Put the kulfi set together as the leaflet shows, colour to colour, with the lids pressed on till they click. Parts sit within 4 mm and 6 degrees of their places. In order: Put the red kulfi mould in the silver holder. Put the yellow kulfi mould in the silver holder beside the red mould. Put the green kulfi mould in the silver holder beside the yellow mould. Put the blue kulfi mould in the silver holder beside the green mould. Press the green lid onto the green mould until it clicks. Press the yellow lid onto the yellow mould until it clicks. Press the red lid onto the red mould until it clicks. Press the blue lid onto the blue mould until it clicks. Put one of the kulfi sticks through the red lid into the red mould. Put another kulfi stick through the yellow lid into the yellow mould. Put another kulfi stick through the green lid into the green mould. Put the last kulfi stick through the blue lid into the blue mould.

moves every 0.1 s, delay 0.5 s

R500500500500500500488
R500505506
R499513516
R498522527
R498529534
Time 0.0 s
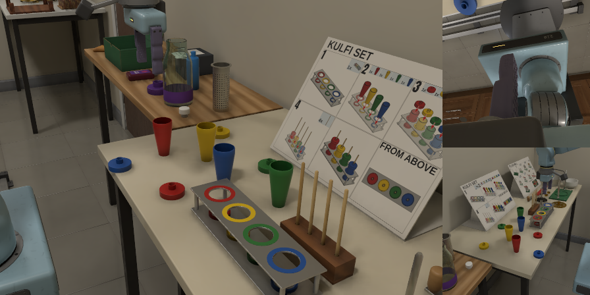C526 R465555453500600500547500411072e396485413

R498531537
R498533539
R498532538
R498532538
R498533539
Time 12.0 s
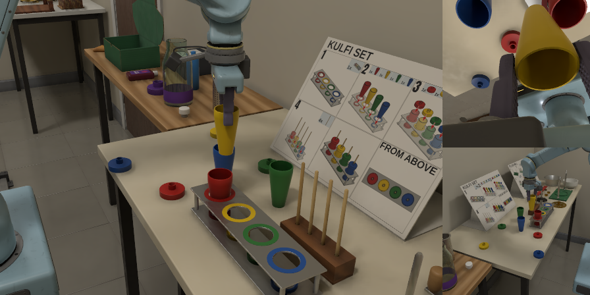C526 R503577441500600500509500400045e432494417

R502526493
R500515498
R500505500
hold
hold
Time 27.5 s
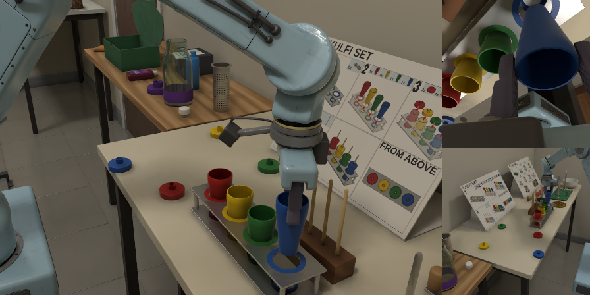C526 R526590390500600500495500400045e452506400

R500515500
R500522500
R500525500
R500522500
R500517500
R500511500e503503496
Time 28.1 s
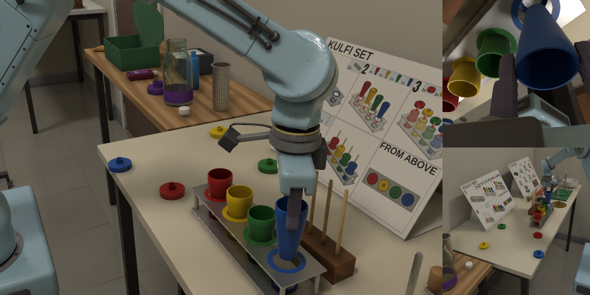C526 R526593390500600500495500400045e453506400

R500506500
hold
R500501501
hold
hold
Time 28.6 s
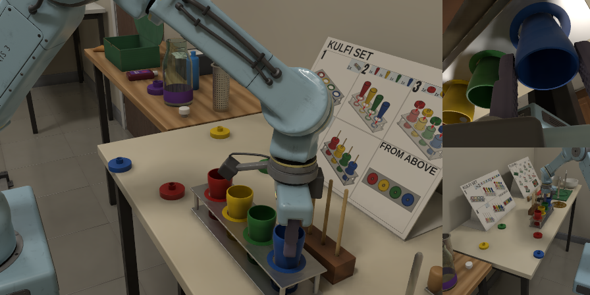C526 R526604390500600500495500400045e457510399

R500501500500500500510
R500501500500500500508
hold
hold
hold
hold
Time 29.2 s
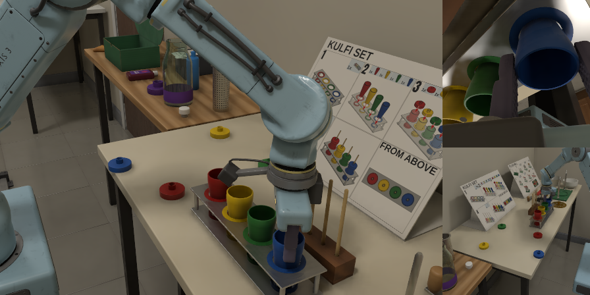C526 R526605390500600500495500400045e457510398

R500496502
R500493503
R500487502
R500481501
R500469506
R500461514500500500475
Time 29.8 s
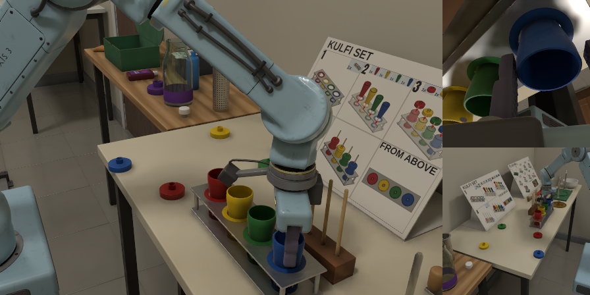C526 R526605390500600500495500400053e457510398

R500467529
R501479542
R501492550
R500501551
R500509552
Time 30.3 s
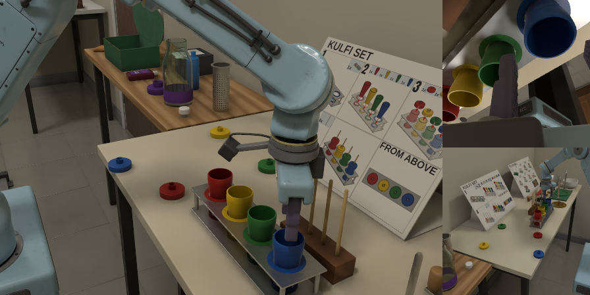C526 R525591393500600500495500400053e452505401

R501513551
R501514551
R501514551
R500514550
R500514551
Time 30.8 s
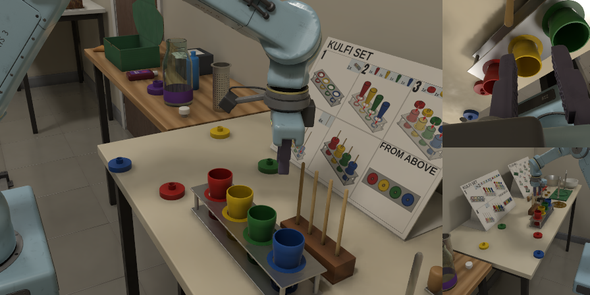C526 R525586417500600499495499400028e450504410

R500514550
R501514551
R501515552
R500516549
R500521546
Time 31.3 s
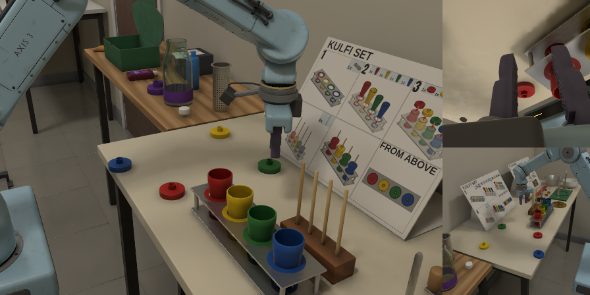C526 R525595447500600499495499400028e455509426

R501526541
R501526526
R500523513
R500513504
hold
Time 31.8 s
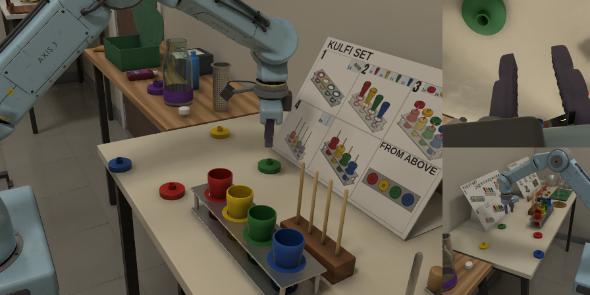C526 R525604475500600499495499400028e460519441

hold
R500500500
R501502500
R505508498
R509514496
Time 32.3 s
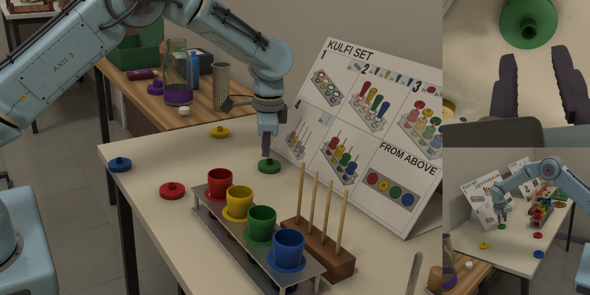C526 R525614482500600500495500400028e463525446

R507516496
R502512498
R500507498
R500505498
hold
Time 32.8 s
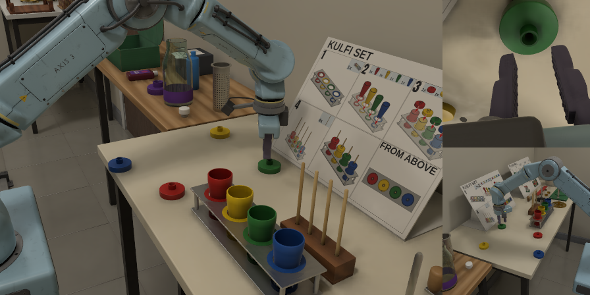C526 R527617482500600500495500400028e465527446

hold
R500500500500500499483
hold
R500500500500500500500
hold
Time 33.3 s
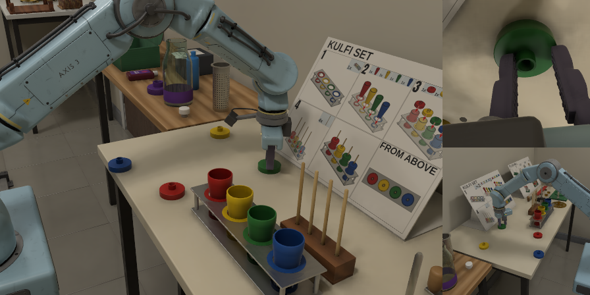C526 R528621481500600500495500400028e466529446

hold
hold
R500485499500500500495
R499471494
R497463480e490477481
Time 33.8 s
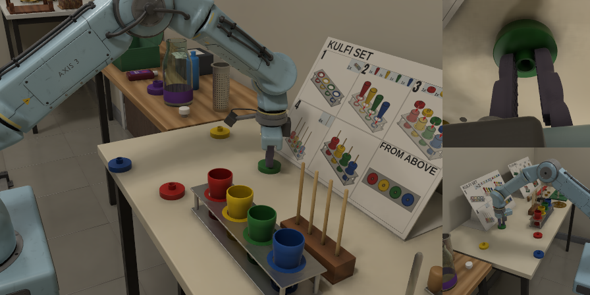C526 R528621481501600500495500400015e466529446

R495467467
R494473457
R492480451
R492485449
R492486448
R492486449
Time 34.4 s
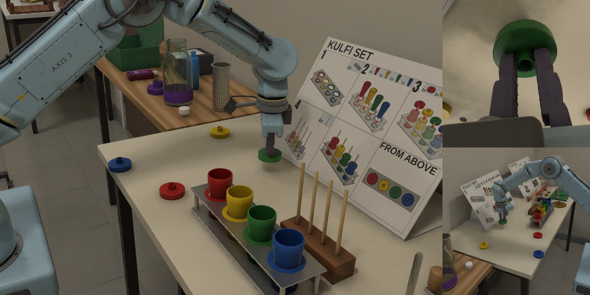C526 R527611477501600500495500400015e463523442

R493486448
R493485448
R492485449
R492486450
R492487448
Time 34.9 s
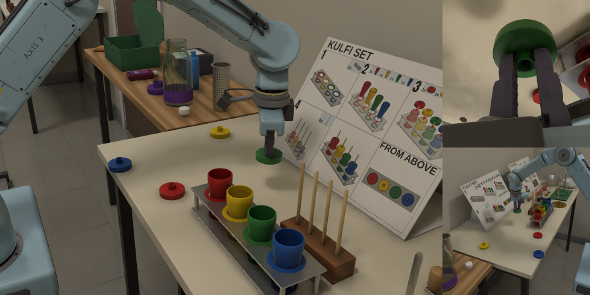C526 R523599448501600500495500400015e454508424

R492492448
R493498451
R496509468
R498517483
R499514494
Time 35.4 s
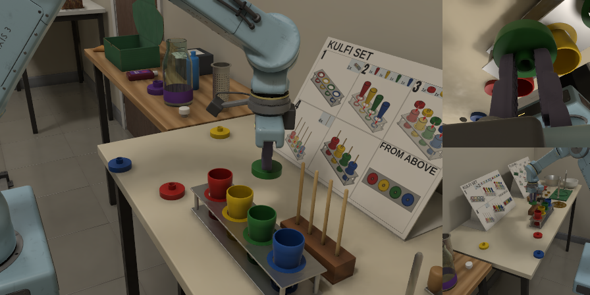C526 R519591419501600500495500400015e446501411

hold
hold
hold
R501503500
R501507500
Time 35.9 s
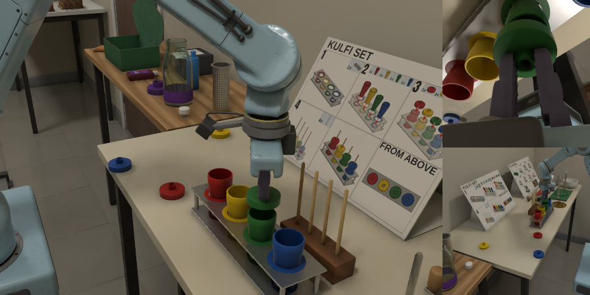C526 R517594401500600500495500400015e446501404

R500509500
R500508500
R500507501
R500505501
R500502500
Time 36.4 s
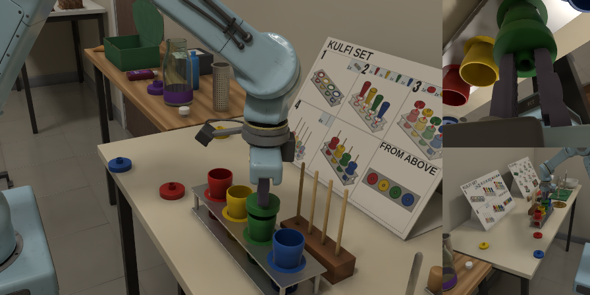C526 R517595401501600500495500400015e447501404

hold
hold
hold
R500505500
R500509500
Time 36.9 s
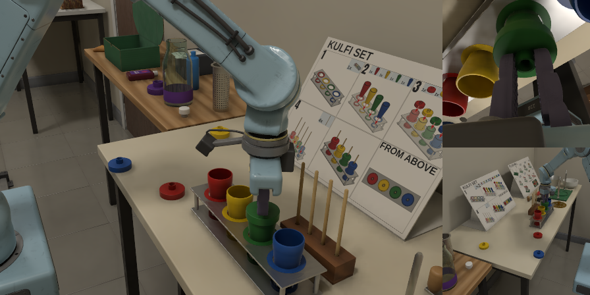C526 R517599401500600500495500400015e449503404

R500512500
R500514500
R500515500
R500516500
R500517500
R500515500
R500509500
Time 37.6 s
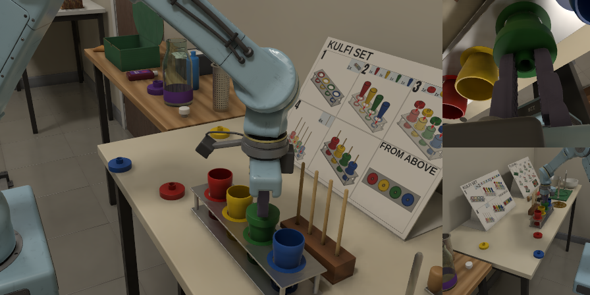C526 R517599401501600499495499400015e449503405

R499502500
R499497500
R499494500
R500494500
hold
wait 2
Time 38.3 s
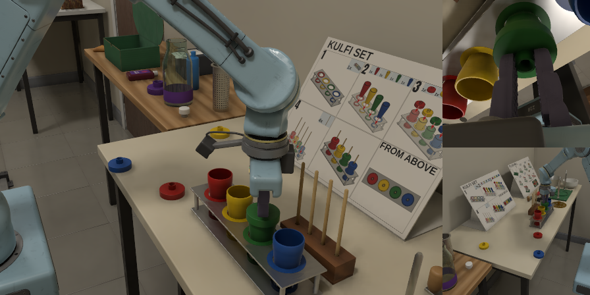C526 R517599401501600499495499400015e449503405

R500502500
R500505500
hold
R500502500500500500510
R500501500500500500508
hold
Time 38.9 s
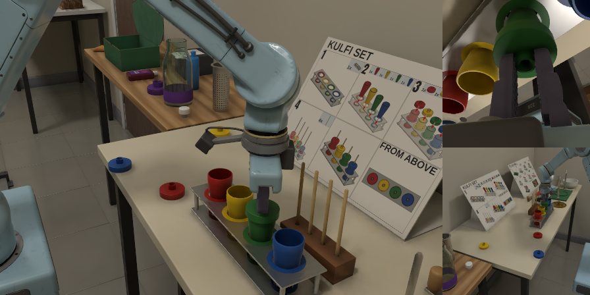C526 R517598401501600500495500400015e448502404

hold
hold
hold
R500495502
R500487505
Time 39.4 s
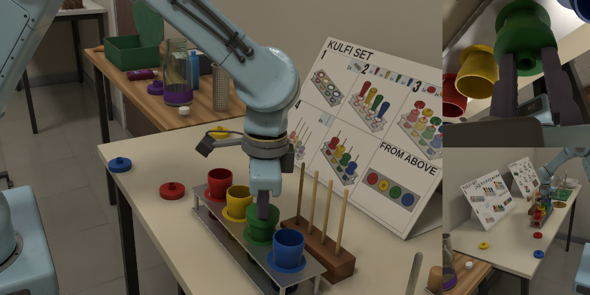C526 R517599401500600500495500400024e449503404

R498477515
R496473526500500500505
R494484540500498500500
R493499549500496500500
R492509553500496500500
R491511554500496500500
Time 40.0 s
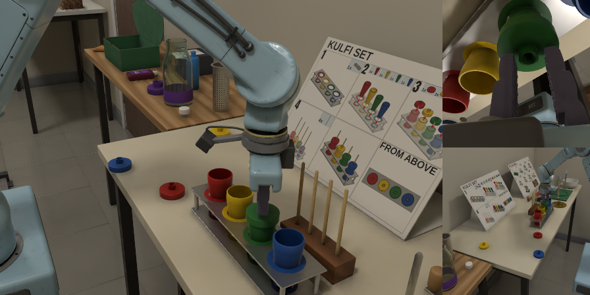C526 R517595403500600500495500400023e446501406

R491511553500497500500
R492511553500497500500
R492512553500497500500
R492512552500497500500
R492511553501497501500e507509521
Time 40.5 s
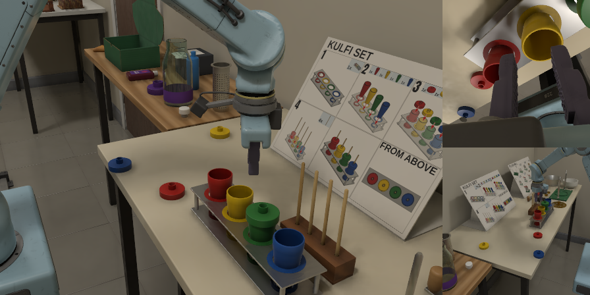C526 R513592427501600500500500400028e443499416

R492511553501496501500e508511522
R492512553500496500500e507512525
R491512553500497500500
R492511553500497500500
R492511552500497500500
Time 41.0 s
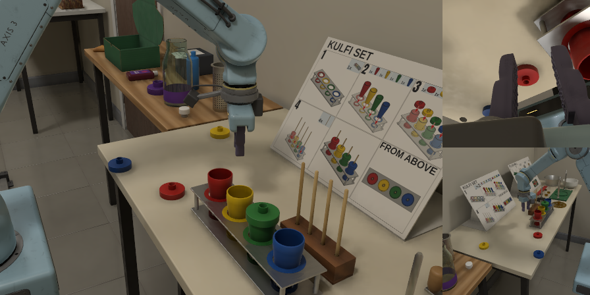C526 R508598456501600499506499400028e446503429

R492511552500497500500
R492512552501497500500
R492512552501497499500
R491511551500497499500
R491511552500497500500
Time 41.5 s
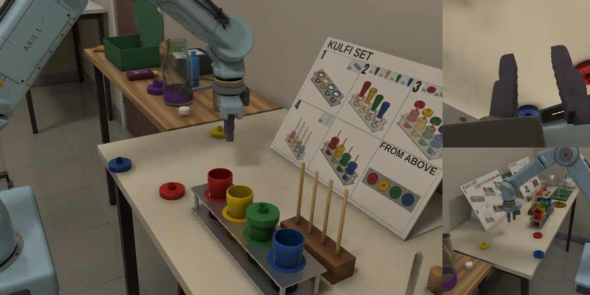C526 R503604485500600499512499401028e449511444

R493511547500497500500
R495508534500498500500
R496505522501499500500
R499501510501499500500
hold
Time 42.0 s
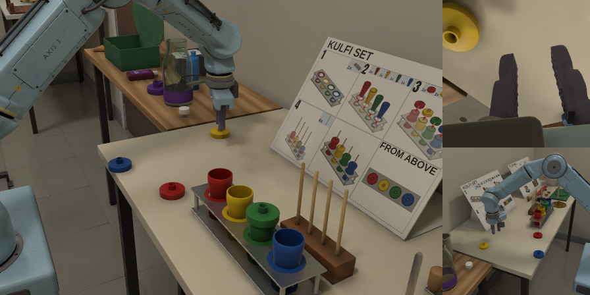C526 R499610511500600500517500402028e450520458

hold
hold
R505508499
R510516499
R508516498500501500500
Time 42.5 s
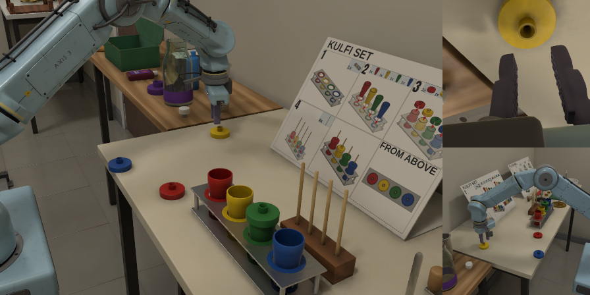C526 R496613527500600500521500402028e450529468

R503512498
R500507498
R500505499
hold
hold
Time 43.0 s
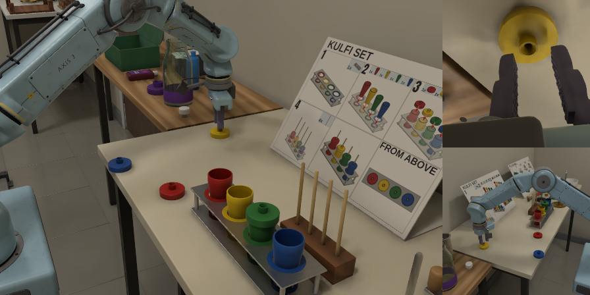C526 R499618527500600500521500402028e453532469

R500500500500500500484
hold
hold
hold
hold
